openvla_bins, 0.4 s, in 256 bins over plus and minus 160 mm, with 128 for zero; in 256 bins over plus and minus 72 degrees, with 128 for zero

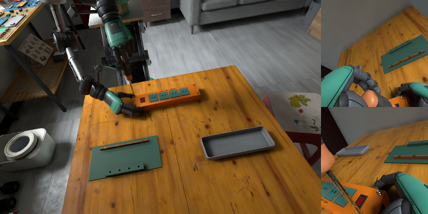R -103 -17 725, 83 6 55, 36 69 -63, 68, tips 15 6 124, 23 90 126, 6 88 125, -10 43 56, -22 42 51. L -134 -156 592, 13 64 76, -39 -67 63, 24, tips 14 -27 124, 23 -65 125, 6 -67 126, -10 -43 56, -21 -38 54. Base. Camera 1237, -10 -64 -77

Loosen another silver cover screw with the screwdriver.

128 128 128 128 128 128 142 128 128 128 128 128 128 128 128 128 128 128 128 128 128 128 129 129 127 120 79 66 25 128 128 128 128 128 128 128 128 128 128 128 128 128 128 128 128 128 128
